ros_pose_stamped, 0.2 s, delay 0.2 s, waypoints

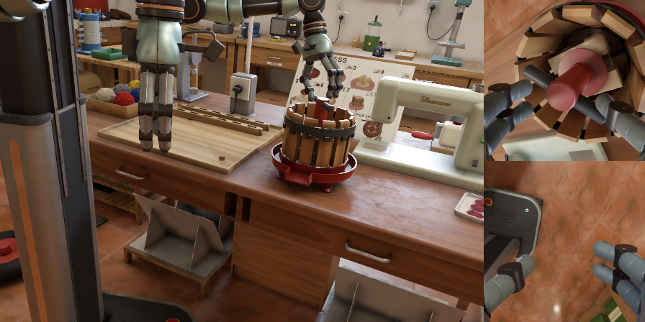R 247 -267 279, 0 -10 -100, 29 -95 9, 54, tips 0 -36 145, 12 35 147, -12 35 147. L 496 267 236, 24 -27 -93, -63 69 -36, 59, tips 0 38 145, 12 -38 147, -12 -38 147. Base. Camera 425 -751 470, -11 91 -41, 99 15 8
right_pose: {position: {x: 0.2469, y: -0.2673, z: 0.2789}, orientation: {x: 0.988, y: 0.144, z: -0.006, w: 0.048}}
right_gripper: {position: 0.0540}
right_thumb: {thumb_x: 0.0000, thumb_y: -0.0363, thumb_z: 0.1454}
right_index: {index_x: 0.0115, index_y: 0.0346, index_z: 0.1466}
right_middle: {middle_x: -0.0115, middle_y: 0.0350, middle_z: 0.1466}
left_pose: {position: {x: 0.4962, y: 0.2668, z: 0.2357}, orientation: {x: -0.357, y: 0.916, z: -0.170, w: 0.064}}
left_gripper: {position: 0.0590}
left_thumb: {thumb_x: 0.0000, thumb_y: 0.0384, thumb_z: 0.1454}
left_index: {index_x: 0.0115, index_y: -0.0377, index_z: 0.1466}
left_middle: {middle_x: -0.0115, middle_y: -0.0379, middle_z: 0.1468}
base: {forward: 0.0000, left: 0.0000, turn_left: 0.000}

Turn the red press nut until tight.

right_pose: {position: {x: 0.2475, y: -0.2682, z: 0.2785}, orientation: {x: 0.988, y: 0.144, z: -0.006, w: 0.048}}
right_gripper: {position: 0.0532}
right_thumb: {thumb_x: 0.0000, thumb_y: -0.0365, thumb_z: 0.1454}
right_index: {index_x: 0.0115, index_y: 0.0349, index_z: 0.1467}
right_middle: {middle_x: -0.0115, middle_y: 0.0347, middle_z: 0.1466}
left_pose: {position: {x: 0.5027, y: 0.2725, z: 0.2357}, orientation: {x: -0.360, y: 0.915, z: -0.168, w: 0.065}}
left_gripper: {position: 0.0607}
left_thumb: {thumb_x: 0.0000, thumb_y: 0.0392, thumb_z: 0.1453}
left_index: {index_x: 0.0115, index_y: -0.0387, index_z: 0.1466}
left_middle: {middle_x: -0.0115, middle_y: -0.0382, middle_z: 0.1468}
base: {forward: -0.0002, left: 0.0008, turn_left: 0.000}
